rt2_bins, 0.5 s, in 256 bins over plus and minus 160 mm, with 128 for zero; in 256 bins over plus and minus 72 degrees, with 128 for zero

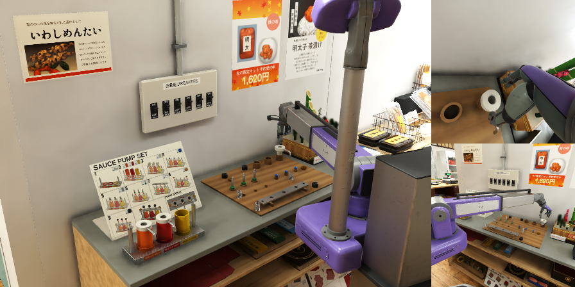R 906 -196 127, 0 0 -100, 89 -45 0, 70, tips 15 5 122, 24 90 123, 6 90 123, -9 32 78, -19 32 70. Base. Camera -939 933 925, 86 -35 -36, -38 -92 0

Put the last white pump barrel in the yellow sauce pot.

0 130 128 101 128 128 128 63 128 128 128 128 128 128 128 128 128 128 128 128 128 128 128 128 128 128
